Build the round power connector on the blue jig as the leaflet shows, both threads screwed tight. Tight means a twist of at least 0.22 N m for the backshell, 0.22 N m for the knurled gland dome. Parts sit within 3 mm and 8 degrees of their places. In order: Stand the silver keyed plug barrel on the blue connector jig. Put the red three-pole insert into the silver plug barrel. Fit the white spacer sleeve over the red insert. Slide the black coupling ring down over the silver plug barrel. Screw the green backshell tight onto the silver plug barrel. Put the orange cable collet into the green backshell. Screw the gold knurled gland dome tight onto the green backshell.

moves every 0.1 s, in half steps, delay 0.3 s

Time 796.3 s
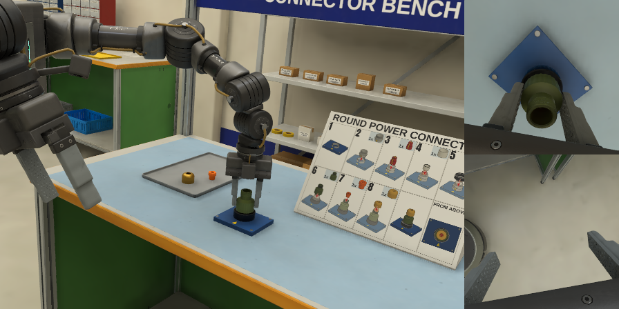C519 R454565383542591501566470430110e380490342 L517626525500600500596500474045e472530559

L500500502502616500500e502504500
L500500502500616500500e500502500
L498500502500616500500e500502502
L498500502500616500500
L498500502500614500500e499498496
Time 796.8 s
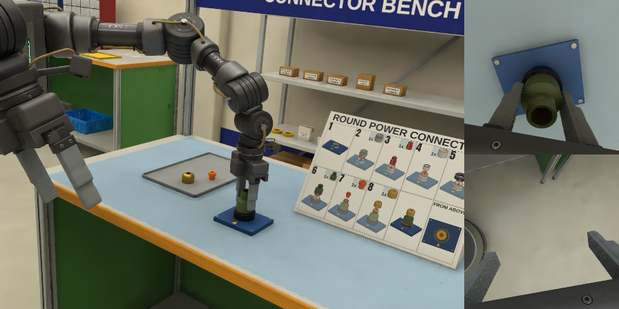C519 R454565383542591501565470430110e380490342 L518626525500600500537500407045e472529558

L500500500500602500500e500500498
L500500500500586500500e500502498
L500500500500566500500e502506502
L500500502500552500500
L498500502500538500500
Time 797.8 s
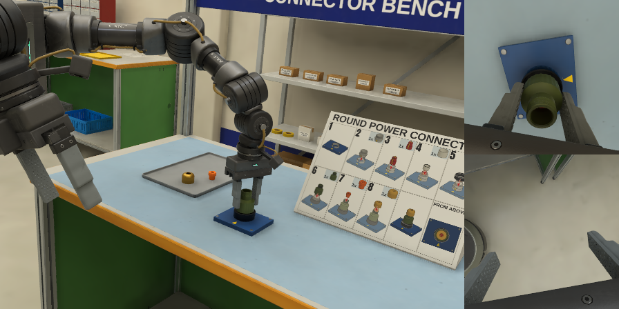C519 R454565383542591501566470430110e380490342 L518626526500600500413500451045e471528558

L500500502500530500500
L500500502502530500500
L500500500500530500500e500504500
L500500502500528500500
L498500502500530500500
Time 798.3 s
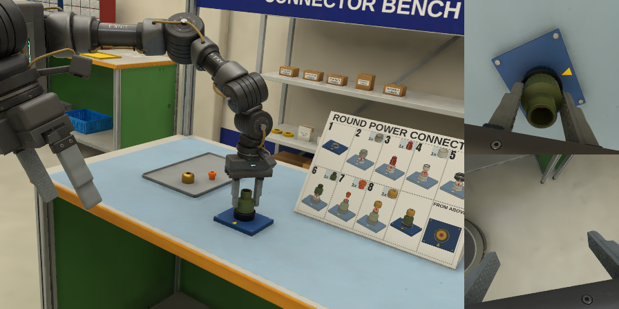C519 R454565383542591501566470430110e380490342 L517626526500600500403500478045e471528558

L498500502500530500500
L498500502500530500500e500500500
L500500502500528500500e500508502
L500500502500522500500
L500500502500492500500e502498502
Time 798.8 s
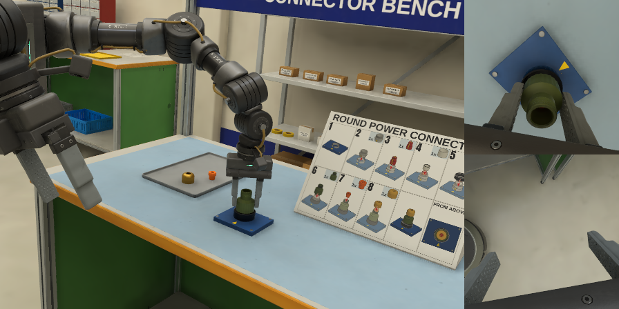C519 R454565383542591501566470430110e380490342 L517626526500600500400500501045e471528558

hold
hold
hold
hold
R500498500 L500500500500500500513
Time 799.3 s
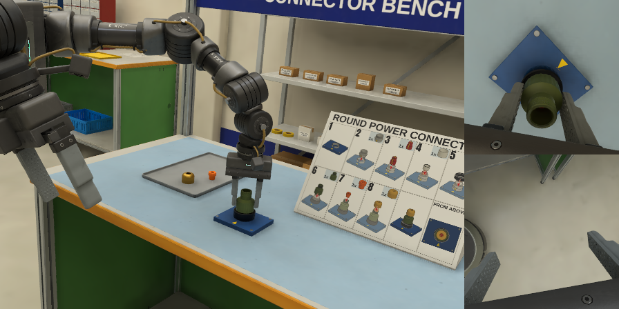C519 R454565383542591501566470431110e381490342 L517626526500600500400500507045e472529558

hold
hold
hold
hold
hold
L500492500
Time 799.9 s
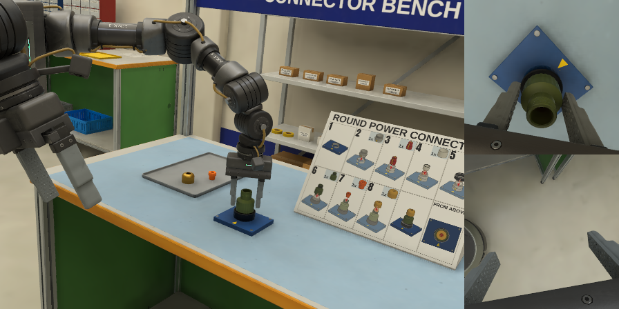C519 R454565383542591501566470431110e380490342 L517627526500600500400500507058e472529558

L500474500
L498458502500498500500
L497452506500494498500
L493462523501482492497
L485478550500458484500
L473494585496436473500
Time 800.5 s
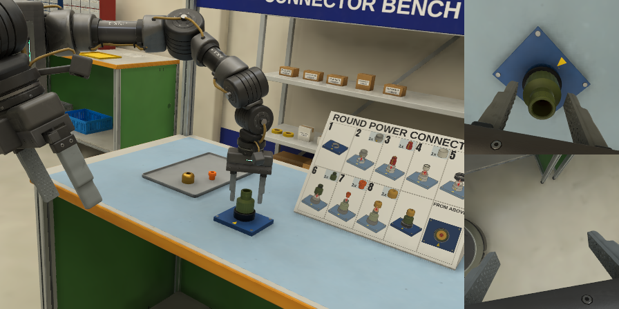C519 R454565383542591501566470431110e380489342 L517621526500600500400500506058e471524560

L467498616491418462500
L460498636484410455494
L455496639477408452500e427512667
L456498637469410449497e410526661
L456500635461414450500e395538654
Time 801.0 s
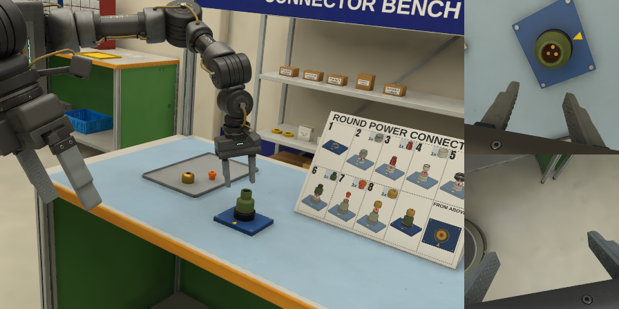C519 R454565383542591501566471430110e380490342 L512617545522597502412521457050e463522593

L457514631457418451500
L460532623452426455500
L466542606455438461497
L476538581464454470500
L485526546477472480500
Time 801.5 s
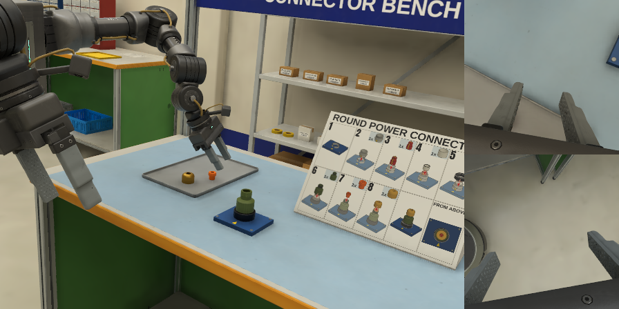C519 R454565383542591501566471430110e380490342 L502617576556582505472525407046e442529625

L495512518
hold
hold
L500502500500500500500
hold
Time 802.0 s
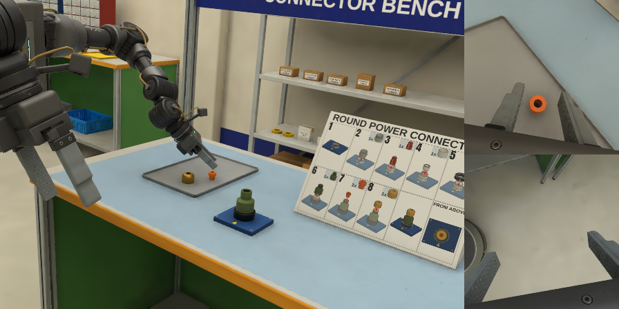C519 R454565383542591501566470431110e380490342 L496625594572569508511500401043e419543641

L500500500
L500502498
L502506498
L500514500
L500524502
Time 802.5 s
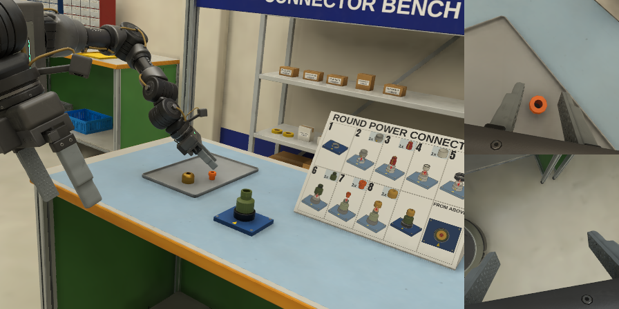C519 R454565384542591501566470431110e380490342 L496625594572569508511500401043e419543641

L500530502
L498526502
L500514500500500500472
L500506498
hold
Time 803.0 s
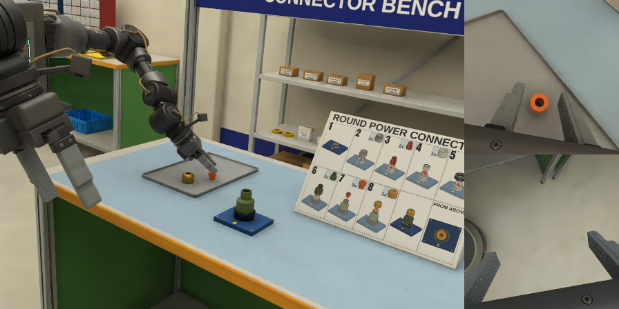C519 R454565383542591501566470431110e380490342 L496630594572569508511500401043e420546640

hold
hold
hold
hold
hold
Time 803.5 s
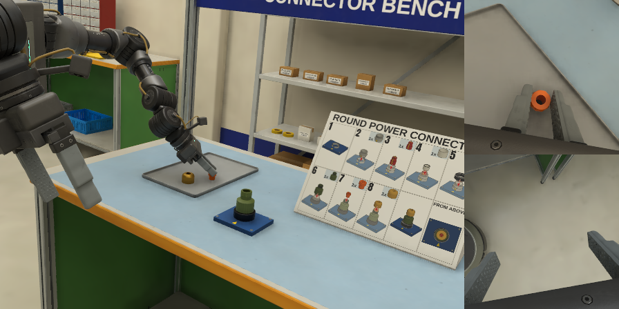C519 R454565383542591501566470430110e380490342 L496631594572569508511500401024e420546640

L500484500
L500466498e497478506
L504442484500504500500e501466504
L511424465500510500500e510460497
L524410431500516500500e539454479
L535408398500522500500e571446460
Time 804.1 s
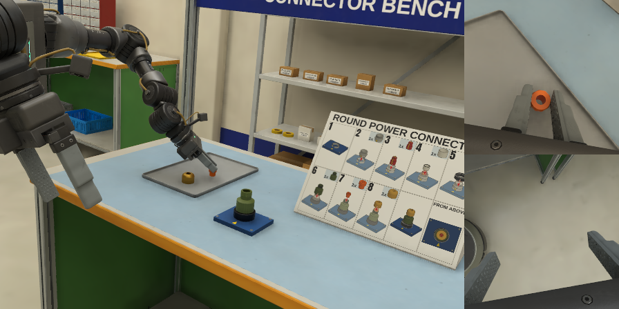C519 R454565383542591501566470431110e380490342 L496627593572569507510500401024e420545640

L545408373500526500500
L549412360500530500500
L547432355502530500500
L547456355500530500500e590460410
L545490357500530500500
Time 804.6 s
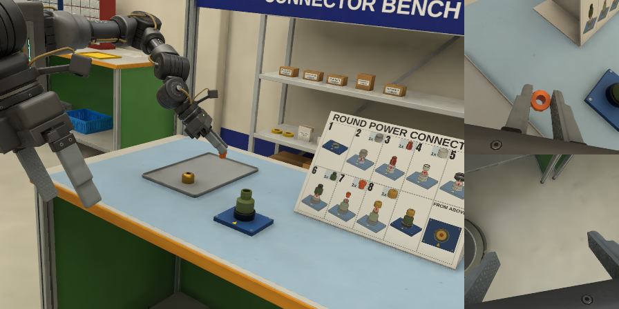C519 R454565383542591501565470430110e380489342 L505602567572569492489500401024e436530630

L544518365500528500500
L535544386498526500500
L529558411498522500500
L516554448498514500500
L507536477
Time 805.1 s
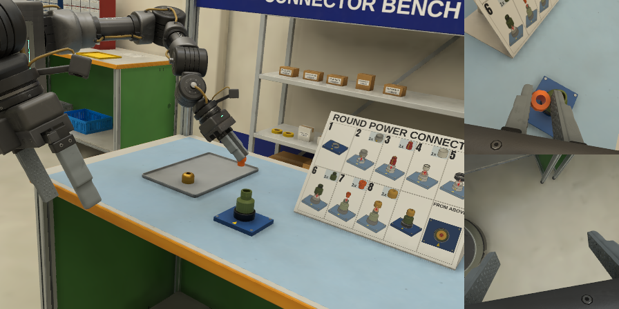C519 R454565383542591501566470430110e380489342 L517601532567570475465500406024e456528607

L501518496
hold
hold
L500500502
hold
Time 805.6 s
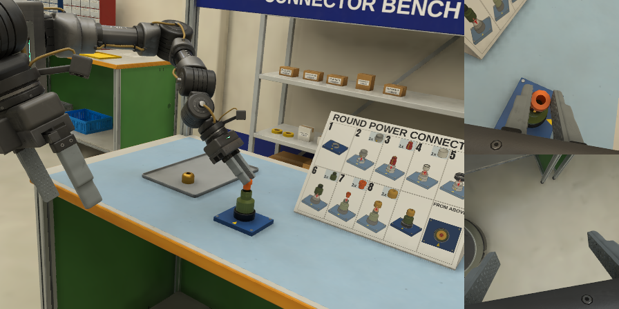C519 R454565383542591501566470431110e380489342 L519609525566569470459500409024e459535603

L500502502
L500506500
L500508500
L500510500
L500512502
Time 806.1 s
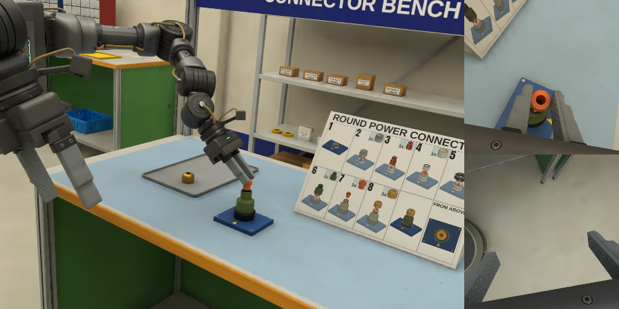C519 R454565383542591501566470430110e380490342 L519609525566569470459500409024e459536603

L500514502e500504498
L500516500
L500500500
hold
hold
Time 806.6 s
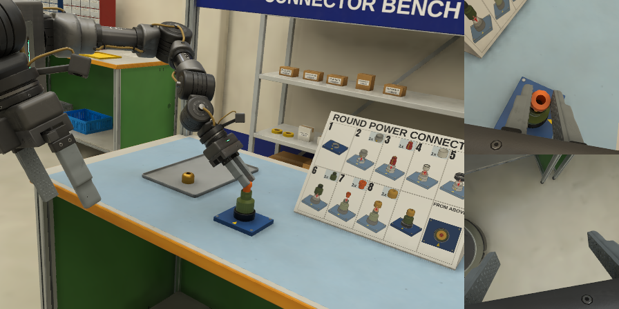C519 R454564383542591501565470431110e381489342 L519611525567568470460500408024e459537603

hold
hold
hold
hold
L500496500
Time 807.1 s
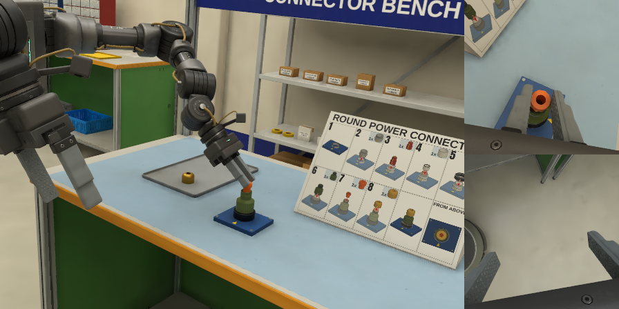C519 R454565383542591501566470430110e381489342 L519611525566569471459500409024e459536603

L500492500
hold
hold
hold
hold
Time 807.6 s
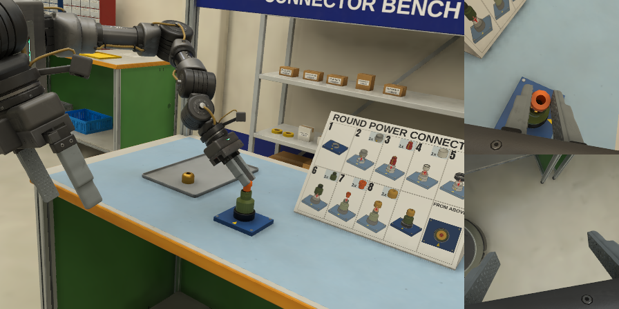C519 R454565383542591501566470430110e381489342 L519610525566569470459500409024e459536603

hold
L498502500
L498504500
L500508500
L500510500
L500512500
L500516500
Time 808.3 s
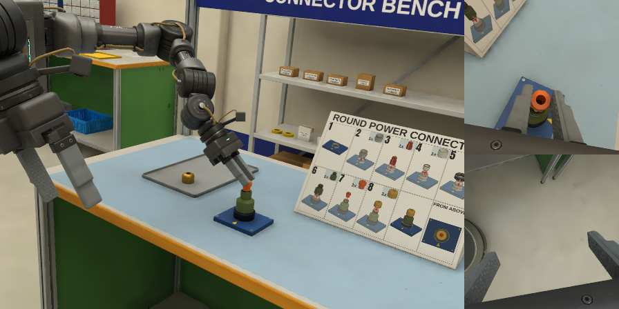C519 R454565383542591501566470431110e381489342 L519610525566569471459500409024e459536603

L500500500
hold
hold
hold
hold
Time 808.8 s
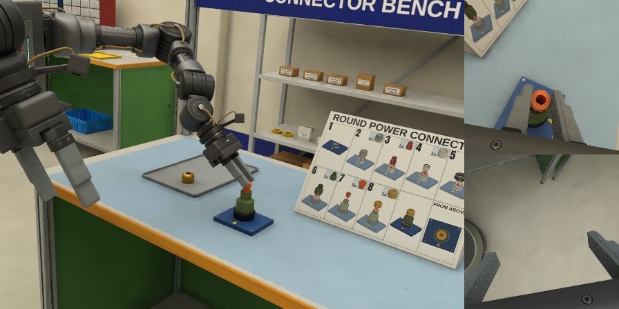C519 R454565383542591501566470431110e381489342 L519611525566569470459500409024e459537603

hold
hold
L500500502
hold
L500498502
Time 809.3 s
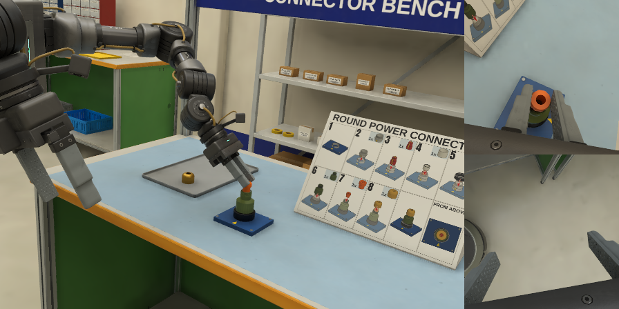C519 R454565383542591501566470431110e381489342 L519611525566569471459500409024e459536603

hold
hold
hold
hold
L500502500
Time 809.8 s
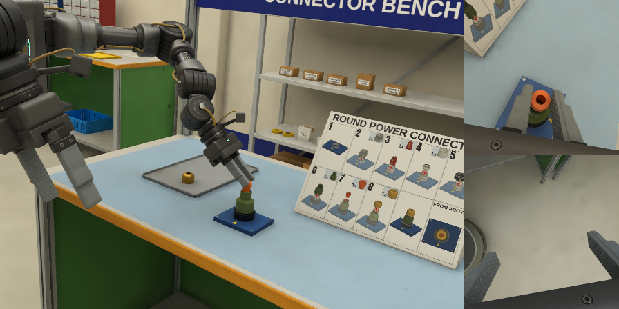C519 R454565383542591501566470431110e381489342 L519611525566569471459500409024e459536603

hold
L500506500
L500510500
L500512500
L500512500
L500512500
hold
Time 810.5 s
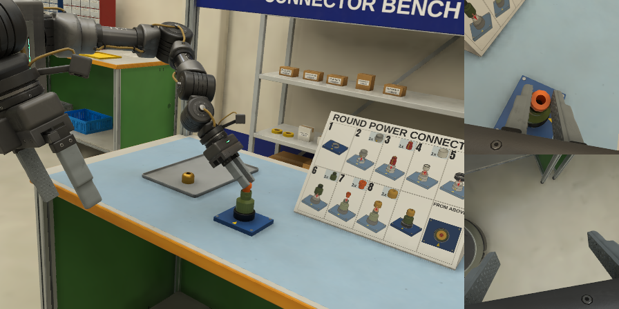C519 R454565383542591501566470431110e381489342 L519612525566569471460500409024e459538603

hold
hold
hold
L500502500500502500513
hold
hold
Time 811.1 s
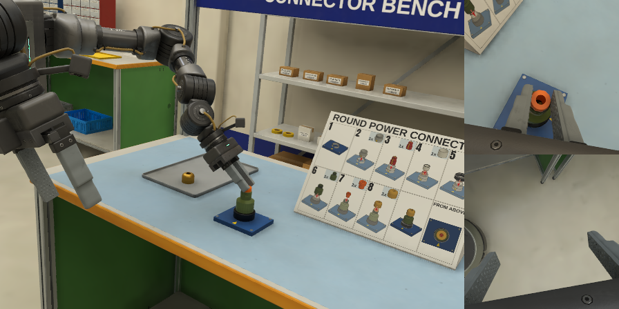C519 R454565383542591501566470431110e381489342 L519614525566569471459500409024e459539603

hold
L500494500
L498480500
L495470503500496502500
L490468513495490507500
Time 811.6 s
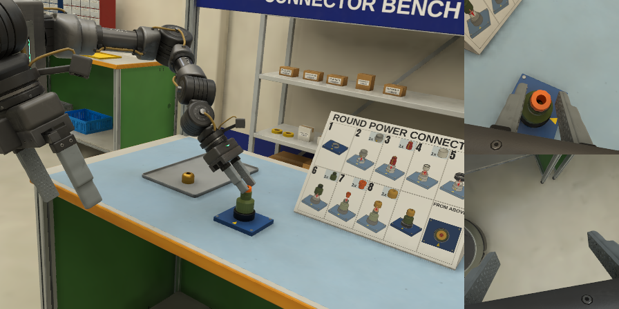C519 R454565383542591501566470431110e381489342 L519614525566569470459500409037e459539603

L481476532487478518504
L461490557475460535500
L444502581469442548508e474470541
L428506603467428558500e464468549
L420508616471420560512e460466551
